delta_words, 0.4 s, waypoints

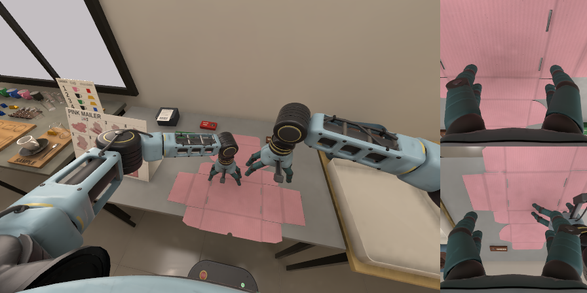R 158 437 273, 2 100 8, -98 0 19, 112, tips 19 -66 131, 19 66 131, -19 66 131, -19 -66 131. L 22 613 351, 0 100 0, -98 0 18, 112, tips 19 66 131, 19 -66 131, -19 -66 131, -19 66 131. Base. Camera 1484, 0 75 66, 100 0 0

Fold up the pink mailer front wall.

R left 16 down 135 near 114 tipaway 11 tipright 2 L down 9 tipaway 0 B500500500
